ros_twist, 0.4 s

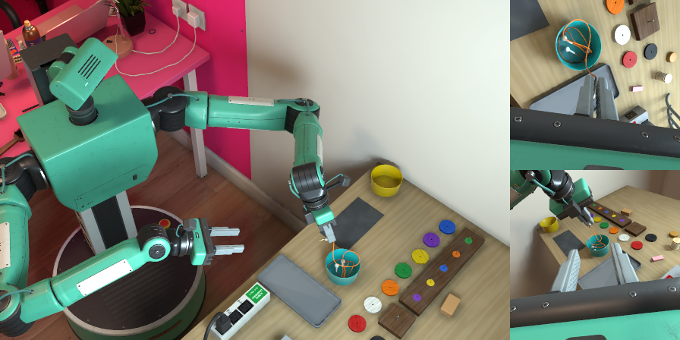R 594 154 1054, 33 89 -31, 94 -35 1, 41. L 661 410 937, 39 13 -91, 88 -33 33, 5. Camera 1368 -279 2396, -54 34 -77, 56 83 -2

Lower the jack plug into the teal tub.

right_twist: {linear: {x: -0.001, y: 0.001, z: 0.000}, angular: {x: 0.00, y: 0.00, z: 0.00}}
right_gripper: {position: 0.041}
left_twist: {linear: {x: 0.043, y: 0.117, z: -0.142}, angular: {x: 0.26, y: 0.17, z: -0.25}}
left_gripper: {position: 0.000}
